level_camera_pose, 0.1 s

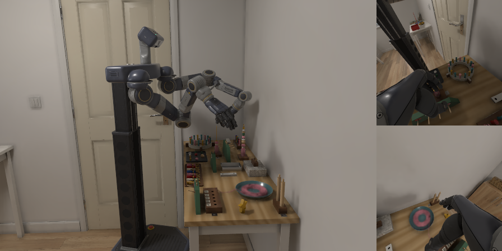R 173 321 1341, 27 94 19, 61 -1 -79, 96, tips 15 -12 123, 21 106 124, 4 106 125, -13 107 122, -28 104 102. L 250 447 1875, 6 93 37, 100 -6 -2, 33, tips 15 -23 124, 21 -71 126, 4 -71 125, -12 -72 122, -27 -73 109. Base. Camera 664, -1 24 97, 100 2 0
R543580585527594519561499421096t500500500i500500500m500500500r500500500l500500500 L562612719506593537600494498033t500500500i500500500m500500500r500500500l500500500 B500500500

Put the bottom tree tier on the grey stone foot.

R543580585527594520561499421096 L561614709510588546599491495033i500501499
